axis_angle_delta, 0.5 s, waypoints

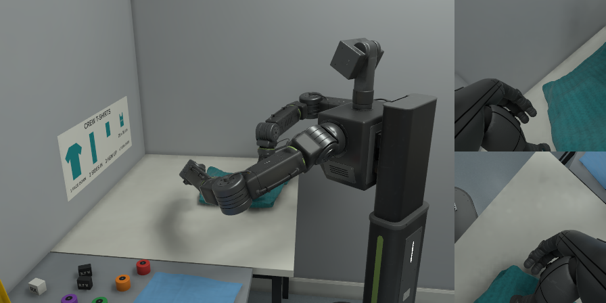R 331 138 93, 19 -33 -92, -45 81 -38, 36, tips 13 15 104, 18 63 105, 4 64 105, -11 64 102, -23 65 92. L 535 292 92, 33 -33 -89, -63 63 -46, 35, tips 13 -15 104, 18 -63 105, 3 -64 105, -10 -63 102, -23 -66 92. Base. Camera -674 1262 775, 69 -63 -34, -68 -73 -3

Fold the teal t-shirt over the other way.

right position: 10.5 -17.8 1.3; rotation: 0.87 0.44 -0.24 15.6; gripper: 3.6; thumb: 0.0 0.0 0.0; index: 0.0 0.0 0.0; middle: -0.1 0.0 -0.1; little: 0.0 0.0 0.0
left position: 12.9 -15.2 1.5; rotation: 0.59 0.64 0.50 12.0; gripper: 3.6; thumb: 0.0 0.0 0.1; index: 0.0 0.0 0.0; middle: 0.1 0.0 -0.1; ring: 0.0 0.0 0.0; little: 0.0 0.0 0.0
